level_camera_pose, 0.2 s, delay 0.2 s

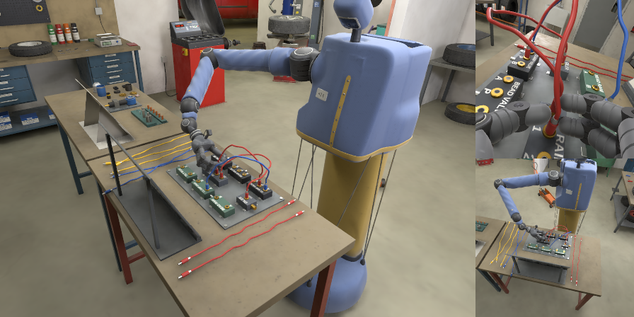R -76 753 1191, 55 41 -73, -71 -23 -67, 8, tips 0 -16 157, 15 14 159, -15 16 160. Base. Camera 830, 1 51 86, 100 -1 0
R481688548555541427429477433008t500500500i500500500m500500500 B500500500

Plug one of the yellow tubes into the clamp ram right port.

R479683552555541427429477434016t500496502i500505501m500503500
